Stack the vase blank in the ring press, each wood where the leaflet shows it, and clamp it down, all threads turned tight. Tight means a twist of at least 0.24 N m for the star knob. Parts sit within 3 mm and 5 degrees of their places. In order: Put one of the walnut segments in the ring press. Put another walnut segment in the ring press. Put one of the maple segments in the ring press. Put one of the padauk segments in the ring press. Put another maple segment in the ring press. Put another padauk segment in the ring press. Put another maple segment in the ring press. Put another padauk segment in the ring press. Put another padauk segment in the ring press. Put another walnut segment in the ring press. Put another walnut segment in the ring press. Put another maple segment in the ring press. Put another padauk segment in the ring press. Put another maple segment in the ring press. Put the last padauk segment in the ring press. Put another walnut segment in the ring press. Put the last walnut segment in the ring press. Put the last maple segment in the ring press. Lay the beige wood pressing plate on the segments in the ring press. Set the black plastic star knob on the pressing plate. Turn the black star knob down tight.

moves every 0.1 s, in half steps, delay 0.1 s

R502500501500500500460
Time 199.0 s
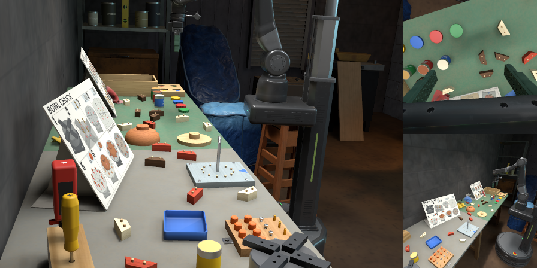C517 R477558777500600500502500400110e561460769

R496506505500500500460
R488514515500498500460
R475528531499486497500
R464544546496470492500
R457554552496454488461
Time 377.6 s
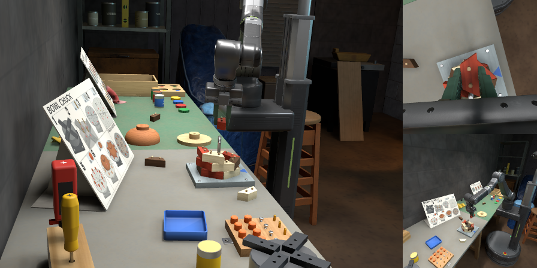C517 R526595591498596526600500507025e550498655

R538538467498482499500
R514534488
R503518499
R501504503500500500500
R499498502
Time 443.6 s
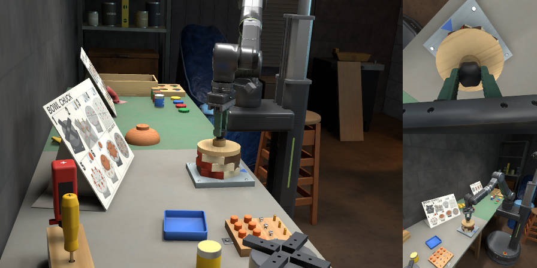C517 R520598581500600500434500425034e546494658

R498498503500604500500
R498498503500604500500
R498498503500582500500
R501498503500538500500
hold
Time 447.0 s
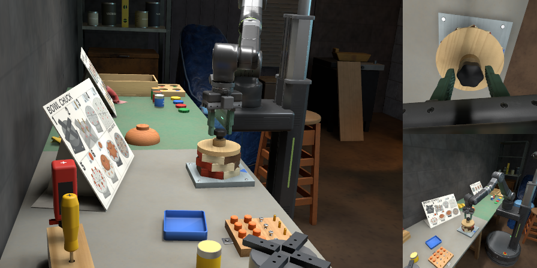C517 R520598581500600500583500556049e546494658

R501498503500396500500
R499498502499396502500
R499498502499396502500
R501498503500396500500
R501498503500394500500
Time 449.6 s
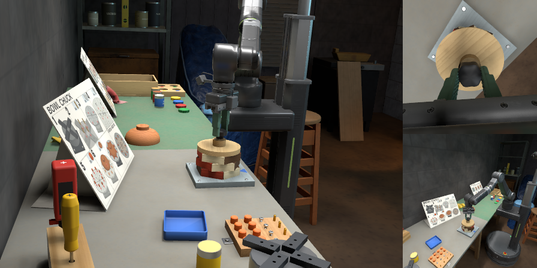C517 R520598581500600500575500567034e546494658

R498498503500604500500
R498498503500604500500
R498498503500606500500
R501498503500606500500
R501498503500604500500
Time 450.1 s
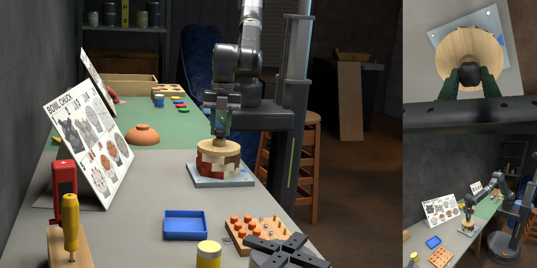C517 R520598581500600500596500472034e546494658

R500498504500604500500
R498498503500604500500
R498498503500604500500
R498498503500606500500
R501498503500606500500
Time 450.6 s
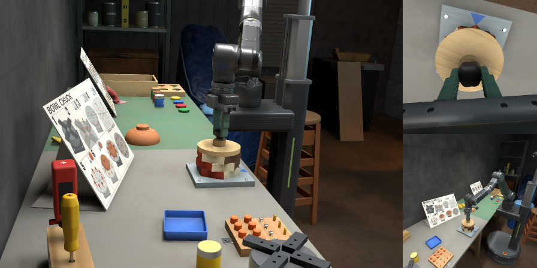C517 R520599581500600500529500404034e546494658

R501498503500604500500
R501498503500604500500
R498498503500606500500
R498498503500606500500
R499498502500604500500
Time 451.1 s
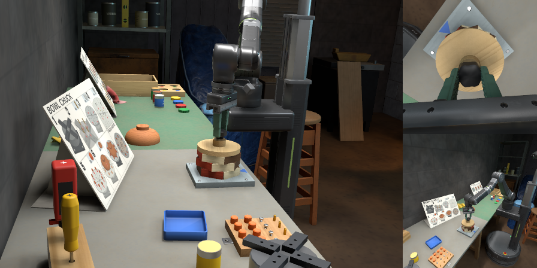C517 R520599581500600500434500425034e546494658

R501498503500604500500
R501498503500580500500
R501498503500538500500
hold
hold
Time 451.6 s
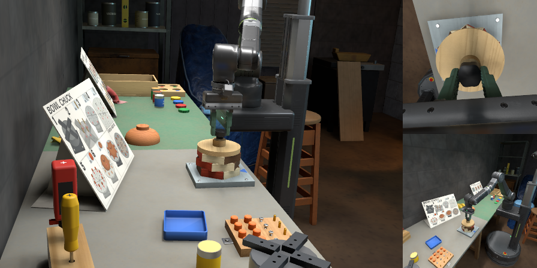C517 R520599581500600500402500482034e546494658

R499498502500500500515
hold
hold
hold
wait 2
R501498503500492500500
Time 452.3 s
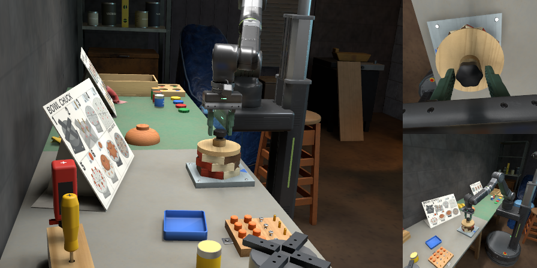C517 R520599581500600500402500482049e545495658

R501498503500456500500
R501498503500416500500
R501500503500398500500
R501500503500396500500
R501498503500396500500
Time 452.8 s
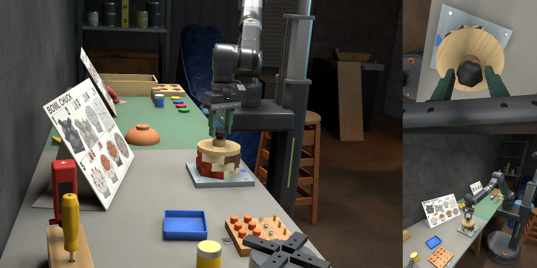C517 R520599581500600500432500427049e546494658

R499498502500396500500
R499498502500396500500
R499498502500394500500
R501498503500394500500
R501498503500396500500
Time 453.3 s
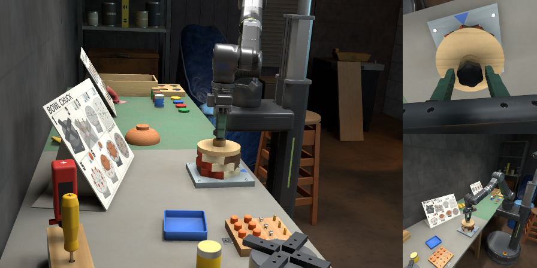C517 R520599581500600500525500403049e546494658

R501498503500396500500
R499498502500396500500
R500498500500396500500
R502500501500396500500
R501500503500396500500
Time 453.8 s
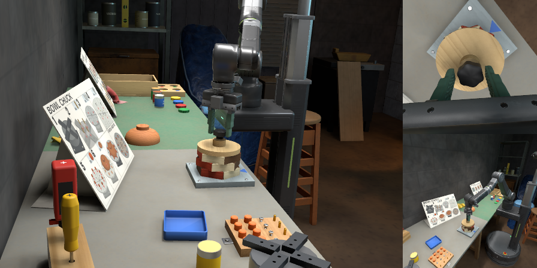C517 R520599581500600500598500479049e546494658

R501498503500396500500
R499498502500394500500
R499498502500394500500
R501498503500396500500
R501498503499396502500
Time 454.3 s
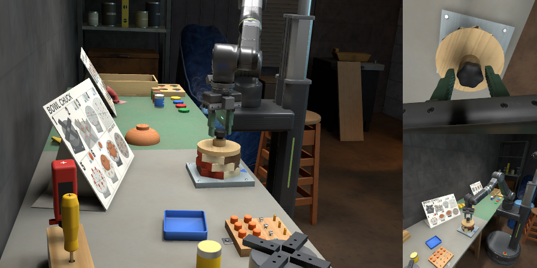C517 R520599581500600500570500572049e545494658

R501498503499396502500
R502498501500396500500
R500498500500396500500
R499500502500396500500
R501498503500394500500
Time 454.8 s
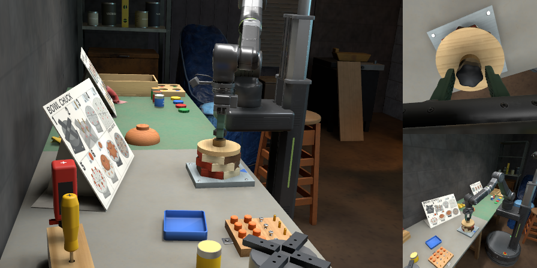C517 R520599581500600500487500599049e546494658

R501498503500402500500
R499498502500440500500
hold
hold
R501498503500500500460
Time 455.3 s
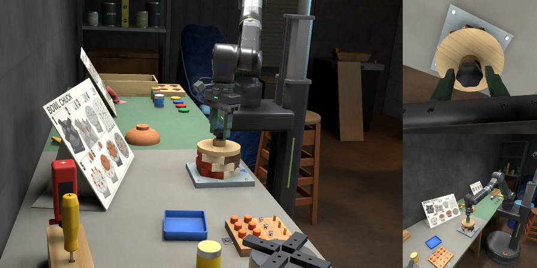C517 R520599581500600500435500576049e545494658

R501498503500500500460
R501498503500500500460
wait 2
R499500502500500500466
R499500502500508500500
R499500502500546500500
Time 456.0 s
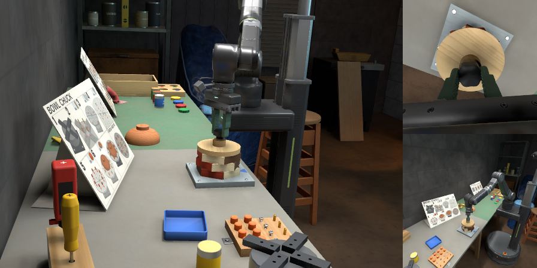C517 R520599581500600500436500577034e545495658

R499500502500584500500
R499500502500600500500
R499500502499604502500
R499500502499606502500
R499500502500606500500
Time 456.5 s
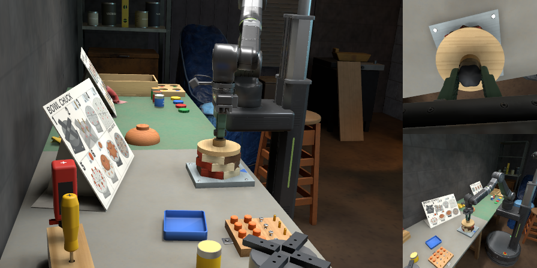C517 R520599581500600500524500597034e546494658

R499500502500604500500
R499500502500604500500
R499500502500604500500
R499500502500604500500
R498500503500606500500
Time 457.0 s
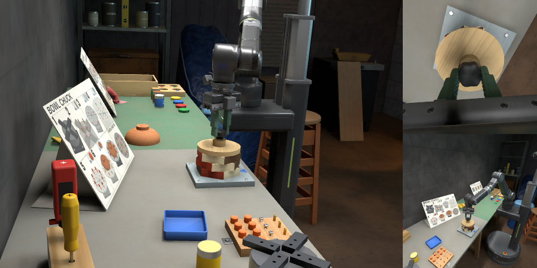C517 R520599581500600500595500532034e546494658

R498500503500606500500
R498500503500604500500
R499500502500604500500
R501500503500604500500
R501500503500604500500
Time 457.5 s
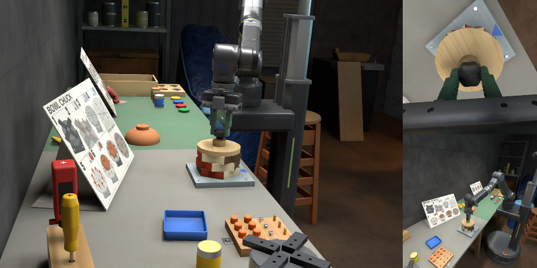C517 R520599581500600500584500445034e546494658

R498500503500606500500
R498500503500606500500
R498500503500604500500
R499500502500604500500
R501500503500606500500
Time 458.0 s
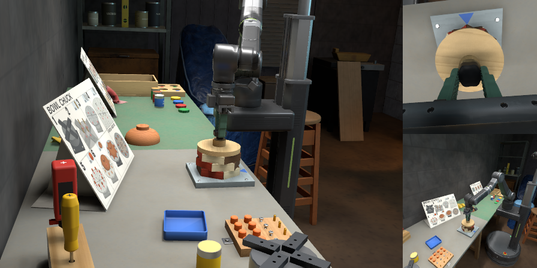C517 R520599581500600500489500401034e546494658

R501500503500606500500
R499500502500604500500
R498500503500604500500
R498500503500604500500
R499500502500598500500
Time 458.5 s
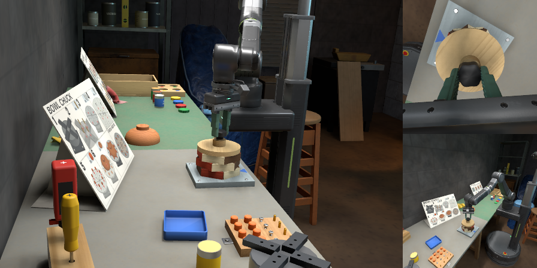C517 R520599581500600500410500456034e546495658

R501500503500560500500
R501500503500520500500
hold
hold
R499500502500500500515
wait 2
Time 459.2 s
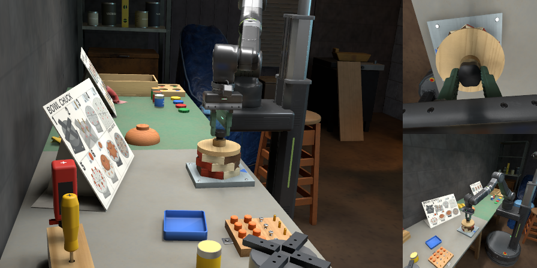C517 R520599581500600500402500482034e546495658

hold
hold
R501498503
R501496503498492499500
R501496503498456499500
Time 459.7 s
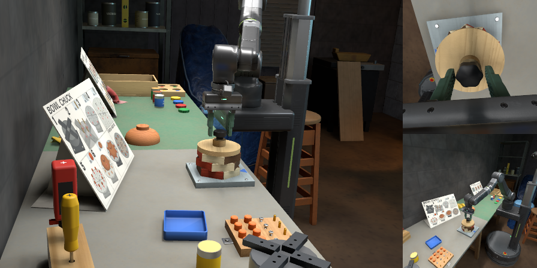C517 R520599581500600500402500480049e545495658

R501498503500416500500
R501500503500398500500
R499498502500396500500
R499498502500396500500
R502498501500396500500
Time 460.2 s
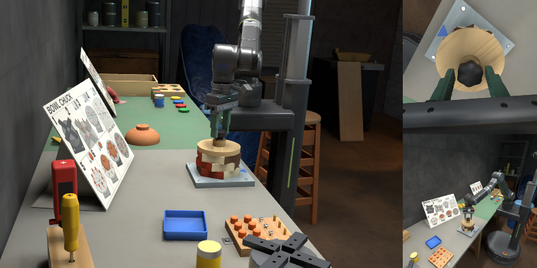C517 R520599581500600500456500410049e545495658

R502498501500396500500
R499498502500396500500
R499500502500394500500
R501500503500394500500
R501498503500396500500
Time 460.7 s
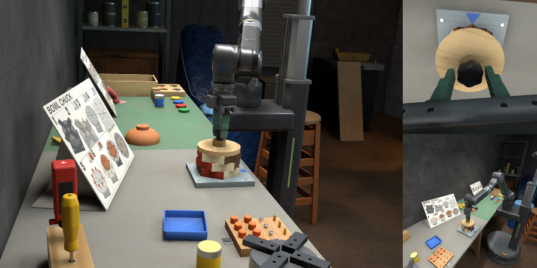C517 R520599581500600500561500421049e546495658

R499498502500396500500
R499498502500396500500
R501498503500396500500
R501498503500396500500
R501498503500396500500
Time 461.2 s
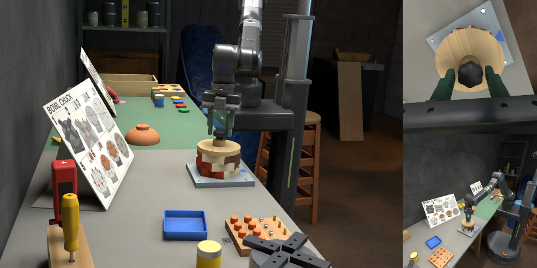C517 R520599581500600500600500499049e546494658

R499498502500394500500
R499498502500394500500
R501500503500396500500
R502500501500396500500
R502498501500396500500
